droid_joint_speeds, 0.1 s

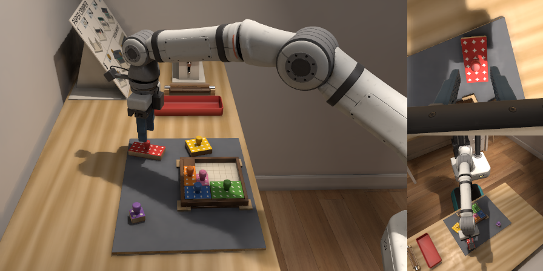R joints 12 58 47 0 75 -15, 770 -151 81, 0 0 -100, 5 -100 0, 44. Torso joints 430. Camera 428 635 639, 20 -81 -55, -96 -26 4

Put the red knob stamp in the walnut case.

[0.00, 0.03, 0.10, 0.00, -0.13, 0.00, 0.60, 0.001]
